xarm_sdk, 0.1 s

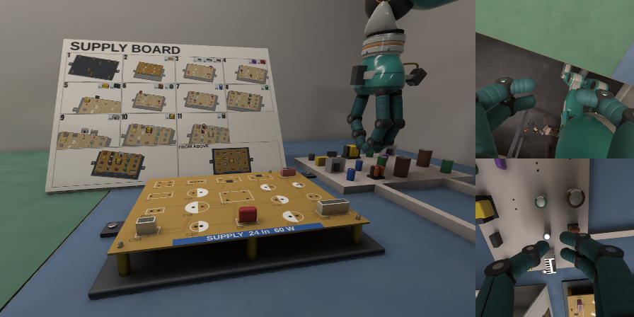R 529 -333 73, 0 1 -100, -100 6 0, 13, tips 0 -16 146, 12 14 147, -12 14 146. L 272 326 202, 0 1 -100, 28 -96 -1, 43, tips 0 31 130, 12 -29 130, -12 -29 131. Base. Head -11 15. Camera 186 -18 149, 95 -19 -26, -19 -98 0
right.set_servo_cartesian([529.5, -333.0, 72.6, 179.9, 0.4, -93.7])
right.set_gripper_position(86)
right.move_thumb(0.0, -15.6, 145.6)
right.move_index(11.5, 14.3, 146.5)
right.move_middle(-11.5, 14.3, 146.3)
left.set_servo_cartesian([271.9, 326.2, 202.3, -179.7, -0.1, 16.0])
left.set_gripper_position(291)
left.move_thumb(0.0, 31.0, 129.8)
left.move_index(11.5, -29.3, 130.5)
left.move_middle(-11.5, -29.4, 130.5)
base.move(0.0, 0.0, 0.0)
head.move(-11.2, 15.1)

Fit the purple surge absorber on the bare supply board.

right.set_servo_cartesian([559.4, -382.9, 71.6, 180.4, -0.1, -106.7])
right.set_gripper_position(88)
right.move_thumb(0.0, -15.9, 145.7)
right.move_index(11.5, 14.2, 147.1)
right.move_middle(-11.5, 14.7, 146.4)
left.set_gripper_position(290)
left.move_thumb(0.0, 30.9, 129.8)
left.move_index(11.5, -28.9, 130.4)
left.move_middle(-11.5, -29.1, 130.8)
head.move(-11.4, 15.2)
